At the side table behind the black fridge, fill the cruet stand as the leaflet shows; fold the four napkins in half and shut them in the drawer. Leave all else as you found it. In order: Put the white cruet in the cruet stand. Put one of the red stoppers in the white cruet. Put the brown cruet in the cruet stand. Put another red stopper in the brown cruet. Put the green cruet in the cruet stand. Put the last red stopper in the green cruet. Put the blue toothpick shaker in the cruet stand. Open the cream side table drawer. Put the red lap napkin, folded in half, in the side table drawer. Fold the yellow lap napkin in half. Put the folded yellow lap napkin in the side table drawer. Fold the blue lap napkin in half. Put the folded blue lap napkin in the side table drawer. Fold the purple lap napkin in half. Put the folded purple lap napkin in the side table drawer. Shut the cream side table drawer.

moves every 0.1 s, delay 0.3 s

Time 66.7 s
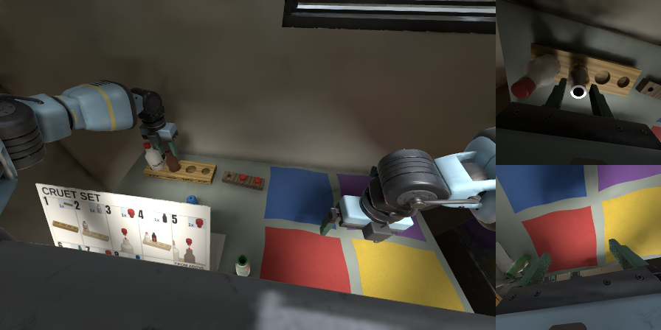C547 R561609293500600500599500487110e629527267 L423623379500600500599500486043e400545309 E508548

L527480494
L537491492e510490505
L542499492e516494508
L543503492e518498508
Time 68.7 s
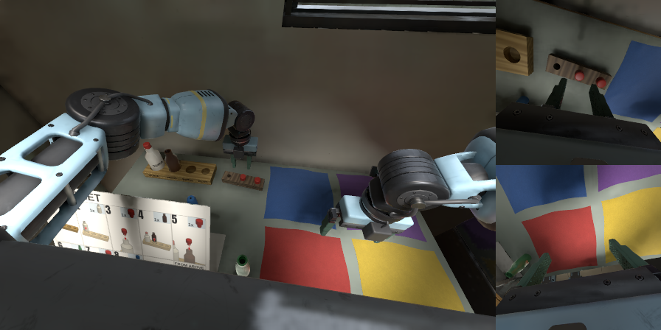C547 R561609293500600500599500487110e629527267 L495631366500600500599500486043e441549318 E508548

hold
hold
hold
hold
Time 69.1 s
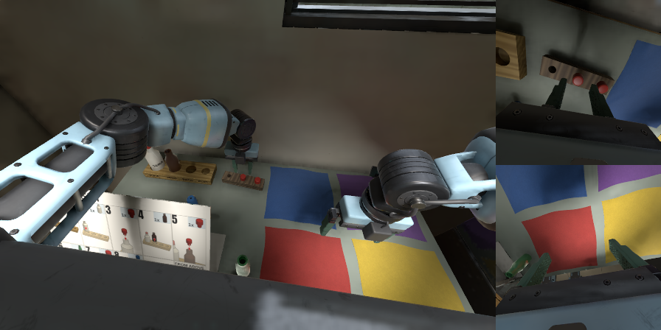C547 R561609293500600500599500487110e629527267 L495635366500600500599500486043e442552318 E508548

hold
L500500501
hold
L500500500
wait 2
L500509500
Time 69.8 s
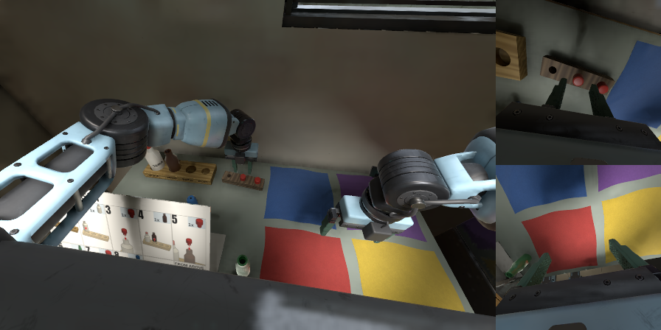C547 R561609293500600500599500487110e629527267 L495635366500600500599500486043e442552318 E508548

L500517500500500500497
L501522499
L501519500
L500512500
hold
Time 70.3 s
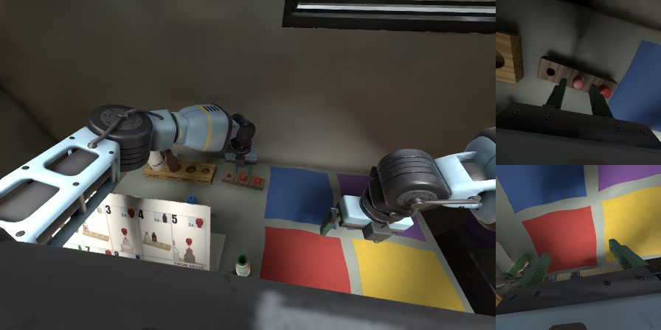C547 R561609293500600500599500487110e629527267 L495641366500600500599500486040e444556317 E508548

L500500500
hold
hold
hold
L500500500500500500460
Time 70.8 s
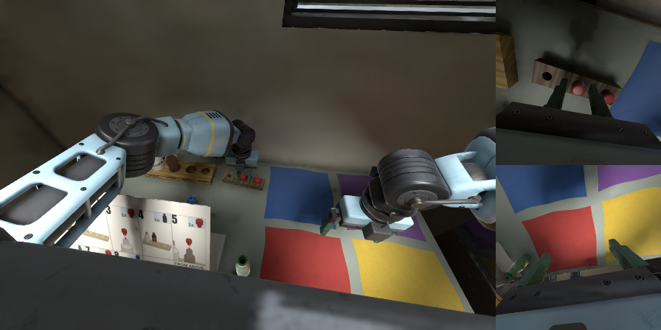C547 R561609293500600500599500487110e629527267 L495644366500600500599500486040e444558317 E508548

hold
hold
hold
hold
hold
